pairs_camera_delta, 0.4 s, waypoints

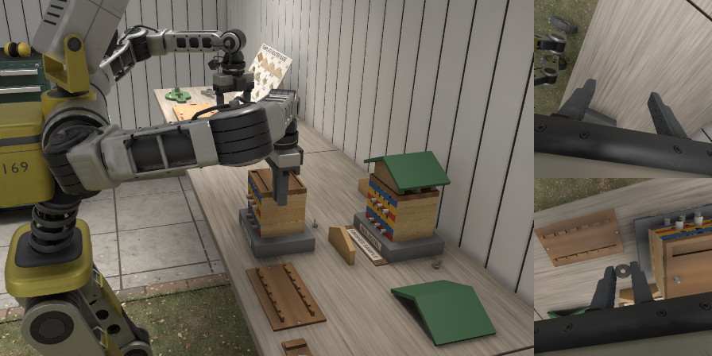R 28 42 1106, -2 92 40, -29 -39 87, 21. L -97 -188 1479, -1 91 41, 83 -22 51, 74. Base. Camera 666, 1 -91 -41

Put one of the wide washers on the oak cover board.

R: position x=-16 y=-102 z=+124 rotation rx=+0.3 ry=+0.0 rz=-0.1 grip=-3 | L: position x=+0 y=+0 z=+0 | base forward=+0 left=+0 turn_left=+0.0
